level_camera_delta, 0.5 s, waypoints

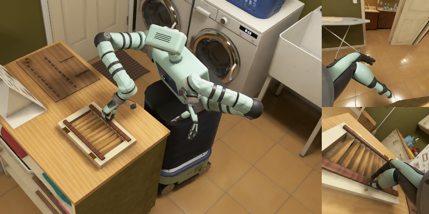R -114 1444 1204, 0 100 1, -90 0 -43, 0, tips 13 31 105, 13 50 105, 6 37 62. L 208 1250 1011, -59 69 -41, -73 -25 63, 81, tips 13 10 103, 18 -89 104, 3 -89 105. Base. Camera 1505, 7 74 67, 100 -10 0

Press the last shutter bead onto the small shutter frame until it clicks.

R501510499t500507499i500494499m500500500 L500500500 B500500500
